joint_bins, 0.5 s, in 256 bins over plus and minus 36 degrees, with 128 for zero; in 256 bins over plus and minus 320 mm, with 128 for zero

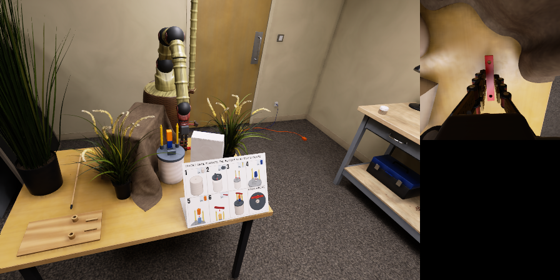R joints -29 24 44 86 -1 25 93, 499 264 49, 1 0 -100, -89 -46 -1, 17. Torso joints 235. Base. Camera 1749 576 943, -84 -9 -54, -16 98 7

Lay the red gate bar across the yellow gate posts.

136 97 110 139 129 165 120 16 128 128 128 128
